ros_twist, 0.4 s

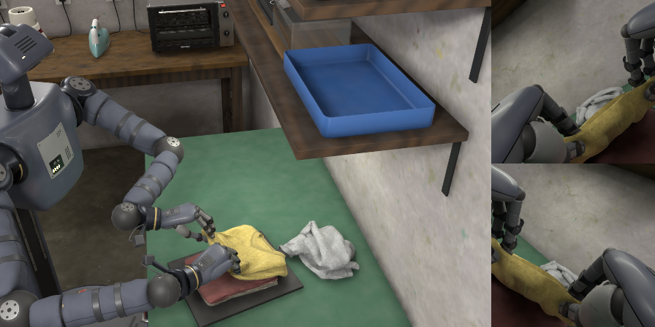R 639 -152 924, 28 57 -77, 46 63 63, 2, tips 18 37 125, 17 56 127, 4 53 127, -13 47 122, -28 49 110. L 562 -64 924, 61 19 -77, -69 -36 -63, 3, tips 13 -36 124, 16 -54 126, 4 -54 127, -13 -48 123, -27 -49 110. Base. Camera 912 -1038 1856, -20 80 -56, 97 23 -2

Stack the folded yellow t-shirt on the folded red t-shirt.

right_twist: {linear: {x: -0.023, y: -0.020, z: -0.025}, angular: {x: -0.03, y: 0.02, z: 0.00}}
right_gripper: {position: 0.000}
right_thumb: {thumb_x: 0.000, thumb_y: 0.000, thumb_z: 0.000}
right_index: {index_x: 0.000, index_y: 0.000, index_z: 0.000}
right_middle: {middle_x: 0.000, middle_y: 0.000, middle_z: 0.000}
right_ring: {ring_x: 0.000, ring_y: 0.000, ring_z: 0.000}
right_little: {little_x: 0.000, little_y: 0.000, little_z: 0.000}
left_twist: {linear: {x: -0.024, y: -0.020, z: -0.024}, angular: {x: -0.03, y: 0.02, z: 0.00}}
left_gripper: {position: 0.000}
left_thumb: {thumb_x: 0.000, thumb_y: 0.000, thumb_z: 0.000}
left_index: {index_x: 0.000, index_y: 0.000, index_z: 0.000}
left_middle: {middle_x: 0.000, middle_y: 0.000, middle_z: 0.000}
left_ring: {ring_x: 0.000, ring_y: 0.000, ring_z: 0.000}
left_little: {little_x: 0.000, little_y: 0.000, little_z: 0.000}
cmd_vel: {linear: {x: 0.000, y: 0.000}, angular: {z: 0.000}}
